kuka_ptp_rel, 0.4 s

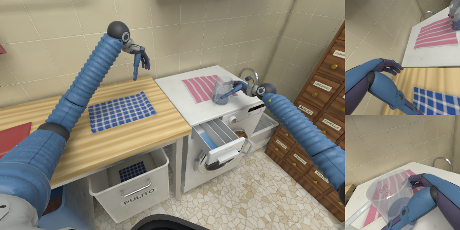R joints 57 23 -51 73 -105 36 -134, 942 21 72, -1 87 -50, 100 1 0, 116, tips 15 -27 139, 23 111 142, 5 110 143, -11 112 138. L joints 47 45 -16 103 46 -96 21, 765 452 206, 0 0 -100, -100 0 0, 116, tips 15 27 139, 23 -111 142, 6 -111 142, -11 -111 137. Torso joints 376. Camera 91 32 581, 71 26 -66, 34 -94 -1

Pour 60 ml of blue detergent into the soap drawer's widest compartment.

R: PTP_REL {A1 -0.10, A2 0.55, A3 0.25, A4 0.13, A5 0.76, A6 0.17, A7 -0.69}
